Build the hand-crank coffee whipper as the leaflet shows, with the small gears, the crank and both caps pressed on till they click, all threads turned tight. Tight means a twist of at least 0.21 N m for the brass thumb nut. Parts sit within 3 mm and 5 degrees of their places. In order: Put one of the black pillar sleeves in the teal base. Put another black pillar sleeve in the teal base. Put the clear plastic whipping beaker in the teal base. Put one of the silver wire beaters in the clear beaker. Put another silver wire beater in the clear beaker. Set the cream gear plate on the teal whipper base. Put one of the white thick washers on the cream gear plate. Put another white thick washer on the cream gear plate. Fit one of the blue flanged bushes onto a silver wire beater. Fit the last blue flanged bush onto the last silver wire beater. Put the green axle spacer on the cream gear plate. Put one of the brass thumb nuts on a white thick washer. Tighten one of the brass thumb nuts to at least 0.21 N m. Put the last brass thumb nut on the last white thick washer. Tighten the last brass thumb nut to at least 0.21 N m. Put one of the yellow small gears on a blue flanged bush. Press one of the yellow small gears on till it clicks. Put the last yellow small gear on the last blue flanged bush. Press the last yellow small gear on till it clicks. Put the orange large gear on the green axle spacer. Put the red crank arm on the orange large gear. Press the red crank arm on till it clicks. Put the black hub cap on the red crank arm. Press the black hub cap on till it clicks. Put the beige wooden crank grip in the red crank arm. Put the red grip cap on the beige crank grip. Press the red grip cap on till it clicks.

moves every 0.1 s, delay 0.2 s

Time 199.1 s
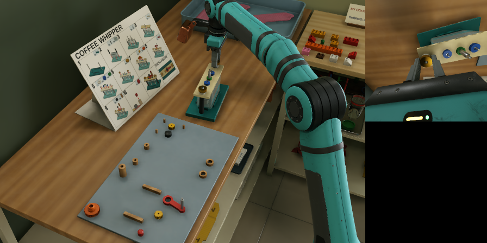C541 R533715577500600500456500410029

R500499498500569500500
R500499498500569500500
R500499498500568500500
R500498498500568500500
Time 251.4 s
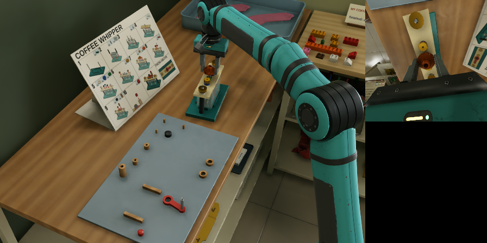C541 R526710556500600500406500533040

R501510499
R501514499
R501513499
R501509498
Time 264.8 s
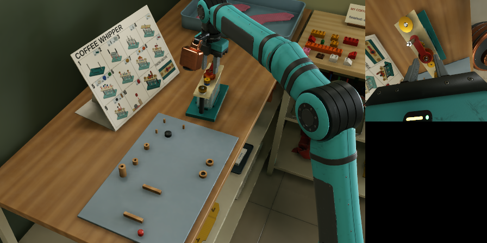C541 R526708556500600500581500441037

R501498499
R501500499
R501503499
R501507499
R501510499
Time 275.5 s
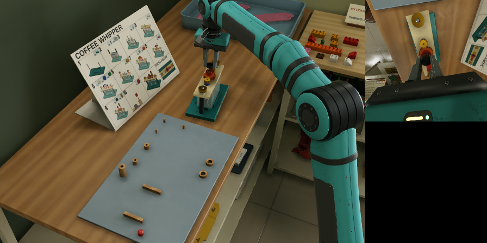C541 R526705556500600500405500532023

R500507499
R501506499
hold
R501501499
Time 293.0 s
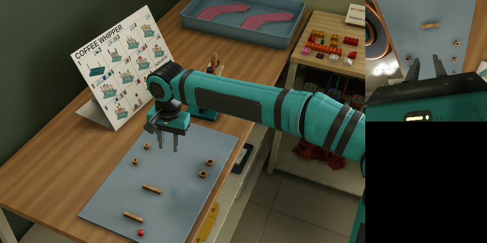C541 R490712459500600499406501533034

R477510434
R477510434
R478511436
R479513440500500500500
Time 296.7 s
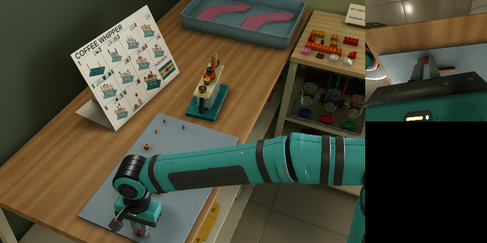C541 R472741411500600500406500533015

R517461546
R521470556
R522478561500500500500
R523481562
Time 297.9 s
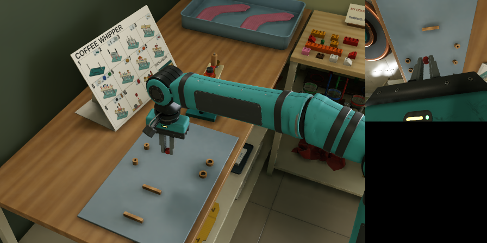C541 R491712463499600498406500533015

R523481562
R523481562500500500500
R523481562
R524481562
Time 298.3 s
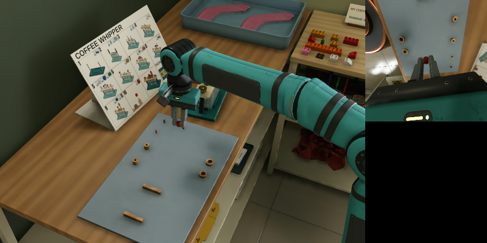C541 R499706485499600497406500533015

R524481562
R524481561500500500500
R523481561
R523481561
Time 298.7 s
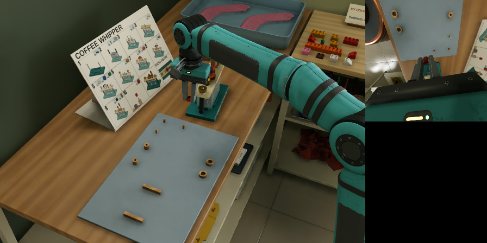C541 R507700507499600497406500533015

R523481562500500500500
R523481562
R523481561
R523481561500500500500
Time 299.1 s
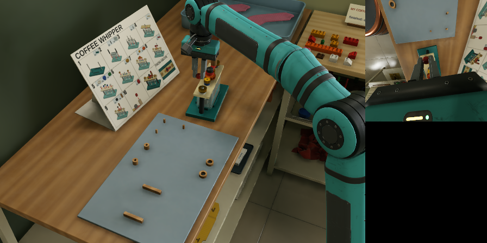C541 R515693529498600496406500533015

R523481560
R522483559
R519490551500500500500
R516498541
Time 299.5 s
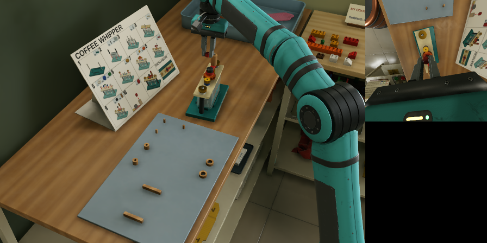C541 R523687551498600496406500533015

R511511527
R508519518500500500500
R504524509
R503522504
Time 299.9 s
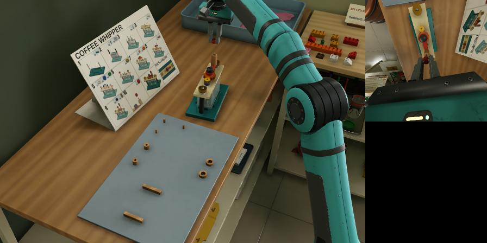C541 R529686567498600496406500533015

R502514500
hold
hold
hold
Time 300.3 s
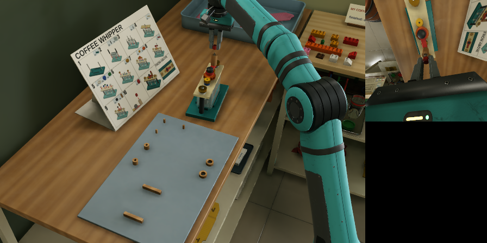C541 R530694570498600495406500533015

hold
hold
R500498498
hold
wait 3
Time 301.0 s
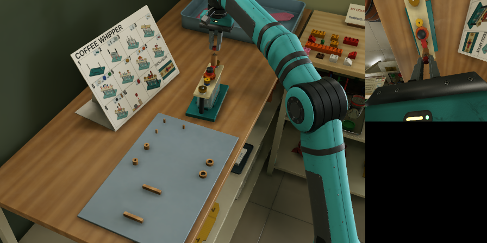C541 R530694569498600495406500533015

R501501498
R501505498
R501508498
R501509499
R501509499
R501507498
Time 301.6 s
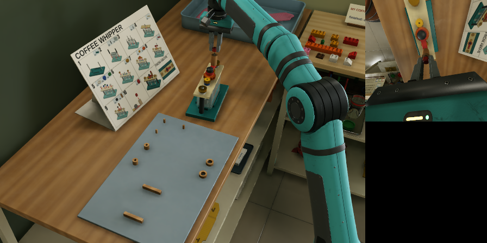C541 R530696569498600495406500533015

hold
hold
R501500499
hold
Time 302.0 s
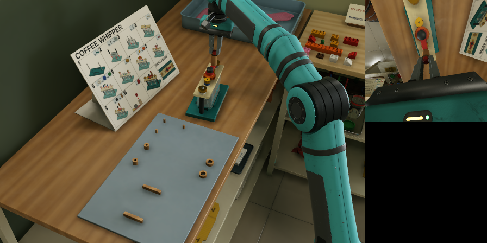C541 R530699569498600495406500533015

hold
R501499499500500500510
R501499499500500500508
hold
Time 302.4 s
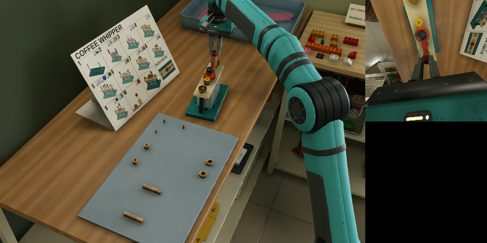C541 R530699569498600495406500533015

hold
R501495499
R501490499
R501487499
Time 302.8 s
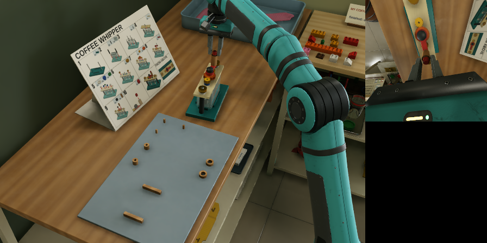C541 R530699569498600495406500533023

R501487499
R501489499
hold
hold
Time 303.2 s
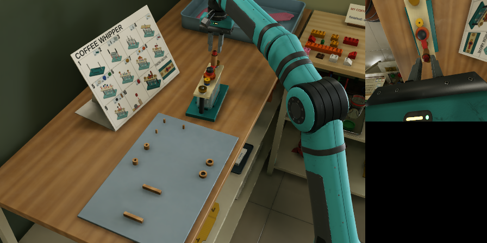C541 R530696569498600495406500533023

hold
R501498499500500500477
hold
hold
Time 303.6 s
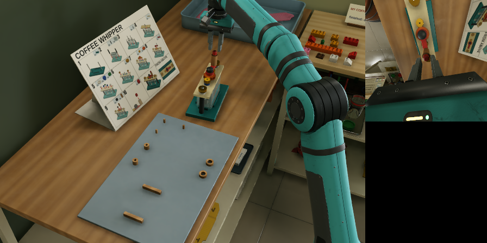C541 R530695569498600495406500533022

hold
R501499499
R501502499
R501505499
R501509499
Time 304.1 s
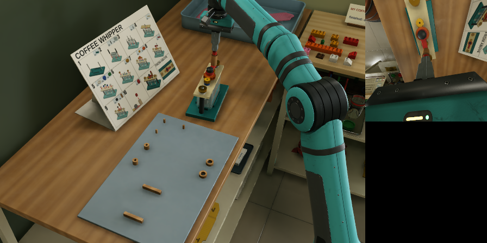C541 R530695569499600495406500533000

R501511499
R501513499
R500515499
hold
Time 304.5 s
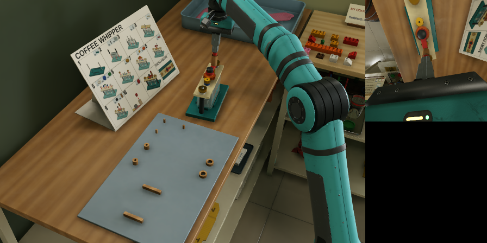C541 R531697569498600496406500533000

hold
R499507498
R499501498
R499496498
R500492497
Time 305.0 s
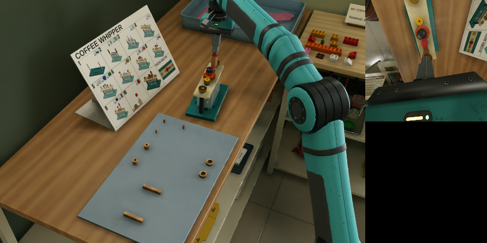C541 R531697570498600496406500533000

hold
hold
hold
R501498499
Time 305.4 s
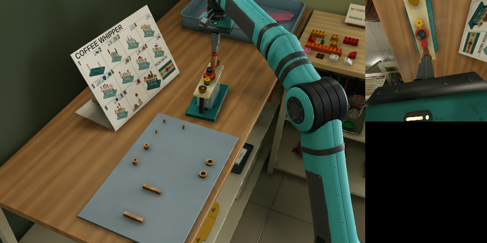C541 R530696569499600495405500533000

hold
R501498499500500500527
hold
hold
hold
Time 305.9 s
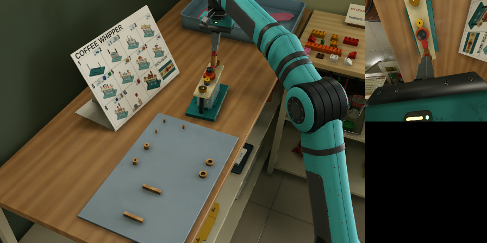C541 R530695569499600495406500533006

hold
R500502499
R500507499
R500510499
R501510498
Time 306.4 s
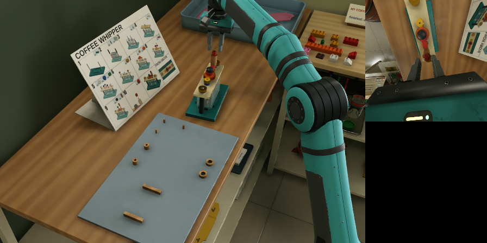C541 R530696569499600495406500533027

R501506498
hold
hold
hold
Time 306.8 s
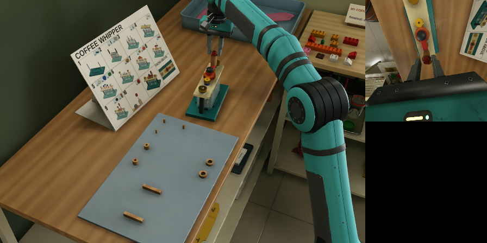C541 R530699569499600495406500533027

R501498499500500500473
hold
hold
hold
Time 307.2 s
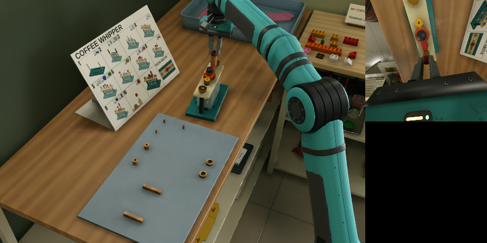C541 R530699569499600495406500533015

hold
R501497499
R501495499
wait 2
R501496500
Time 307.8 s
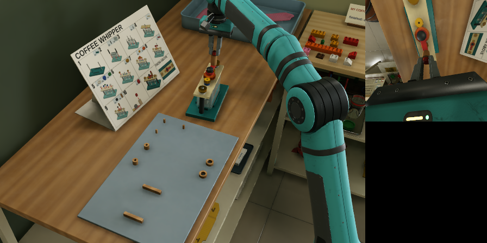C541 R530699569499600495406500533015

hold
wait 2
R502498499
R502499499
hold
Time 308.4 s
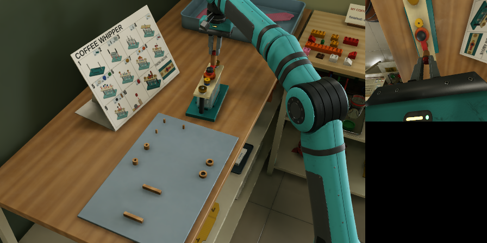C541 R530699569499600495405501533015

R501499499
hold
hold
R501498499500500500519
hold
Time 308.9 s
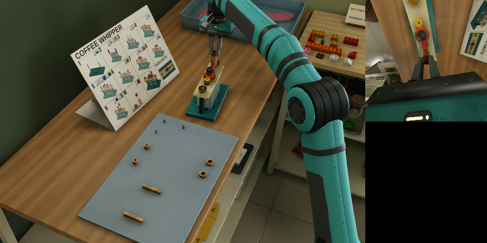C541 R530699569499600495406500533015

hold
R501499499
R501493499
R501483499
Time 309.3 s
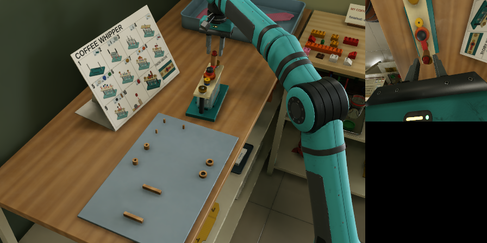C541 R530699569499600495406500533034

R502471498
R506461495
R513457490501500500500
R523457484503500500500
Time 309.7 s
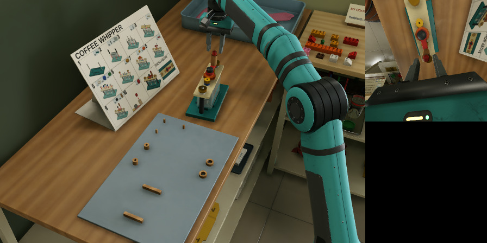C541 R530695569499600495406500533034

R530459480
R533463478503500499500
R529469481503500499500
R522478485
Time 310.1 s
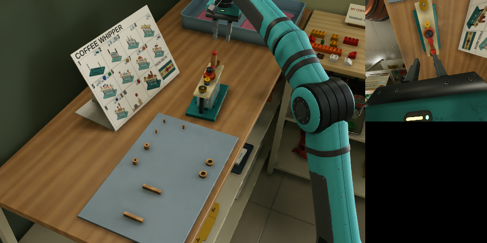C541 R537681565499600497406500533034

R514486490
hold
hold
hold
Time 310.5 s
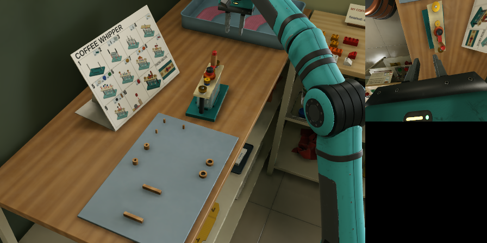C541 R545672559500600500406500533034

hold
hold
hold
hold
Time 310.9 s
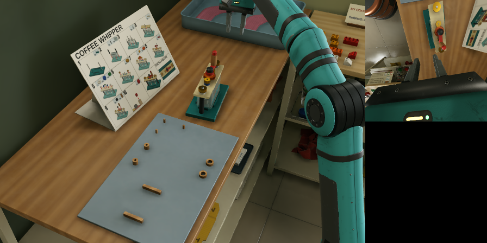C541 R545672559500600500406500533034

hold
hold
hold
hold
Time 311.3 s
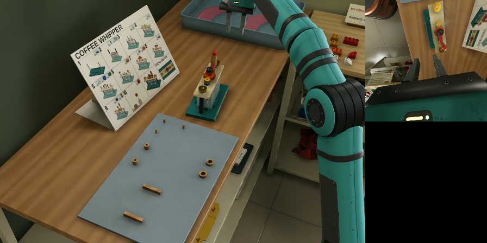C541 R545672559500600500406500533034

done
